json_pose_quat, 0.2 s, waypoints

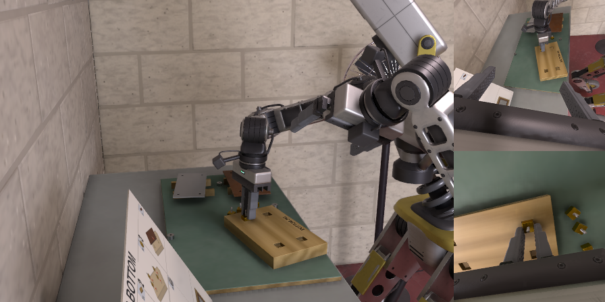R 413 -98 57, 8 2 -100, 24 -97 0, 17. L 371 248 345, 26 -79 -56, -91 0 -41, 110. Base. Camera 718 1004 585, -21 -93 -31, -97 23 -2
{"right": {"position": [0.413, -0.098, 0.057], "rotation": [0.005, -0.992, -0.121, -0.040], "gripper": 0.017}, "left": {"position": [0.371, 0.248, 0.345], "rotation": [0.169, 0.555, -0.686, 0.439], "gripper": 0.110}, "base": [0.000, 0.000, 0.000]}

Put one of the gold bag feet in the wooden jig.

{"right": {"position": [0.413, -0.098, 0.053], "rotation": [0.005, -0.992, -0.121, -0.041], "gripper": 0.000}}
